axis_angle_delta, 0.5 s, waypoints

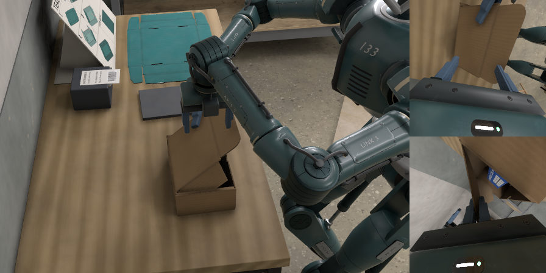R 486 -23 129, 31 91 -29, -63 -4 -78, 8. L 475 85 216, 0 -20 -98, -100 -3 1, 82. Base. Camera 587 1024 970, -8 -76 -64, -99 12 -2

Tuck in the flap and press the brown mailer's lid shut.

right position: 0.1 0.0 -0.2; rotation: -0.19 0.93 -0.31 0.4; gripper: 0.4
left position: -0.5 -1.8 -2.7; rotation: 0.87 0.40 0.29 0.1
